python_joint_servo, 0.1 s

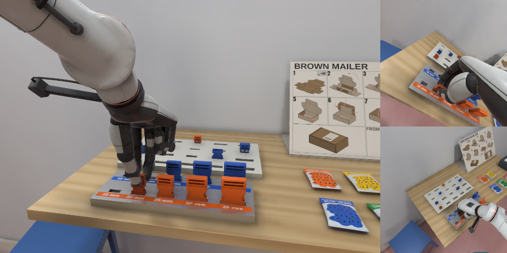R joints 33 -11 134 32 30 -65, 488 -177 61, 4 0 -100, 99 -12 4, 5, tips 21 53 176, 34 79 177, 9 79 177, -14 61 80, -31 59 73. Torso joints 346. Base. Camera 3 -318 318, 95 7 -30, 7 -100 -1
arm.servo_j([0.569, -0.188, 2.344, 0.562, 0.516, -1.129])
arm.gripper.move(0.005)
arm.move_thumb(0.021, 0.053, 0.176)
arm.move_index(0.034, 0.079, 0.177)
arm.move_middle(0.009, 0.079, 0.177)
arm.move_ring(-0.014, 0.061, 0.080)
arm.move_little(-0.031, 0.059, 0.073)
torso.move(0.346)
base.move(0.000, 0.000, 0.000)

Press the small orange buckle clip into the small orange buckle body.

arm.servo_j([0.567, -0.172, 2.359, 0.604, 0.489, -1.163])
arm.gripper.move(0.000)
arm.move_thumb(0.024, 0.082, 0.164)
arm.move_index(0.031, 0.066, 0.172)
arm.move_middle(0.008, 0.065, 0.171)
arm.move_little(-0.031, 0.059, 0.072)
